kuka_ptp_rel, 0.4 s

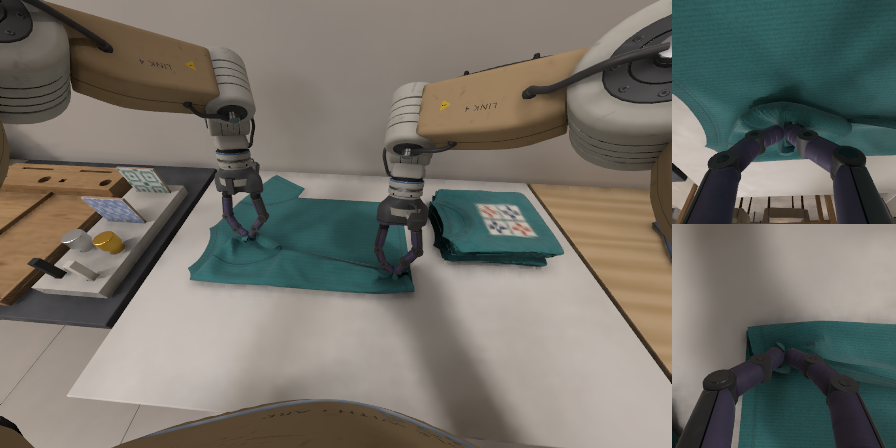R joints 116 -10 -135 68 -61 67 73, 352 -93 40, -50 0 -87, -1 100 0, 0, tips 0 -8 146, 0 8 147. L joints 121 7 -140 73 -67 56 -124, 410 229 50, -35 0 -94, 0 -100 0, 0, tips 0 9 146, 0 -7 146. Torso joints 380. Base. Head 5 49. Camera 113 7 445, 65 5 -76, 8 -100 0

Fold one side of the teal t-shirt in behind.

R: PTP_REL {A1 -0.83, A2 -1.05, A3 -1.91, A4 -1.96, A5 0.61, A6 2.37, A7 -1.00}
L: PTP_REL {A1 -1.51, A2 -1.33, A3 -1.70, A4 -2.40, A5 0.43, A6 1.75, A7 -1.16}
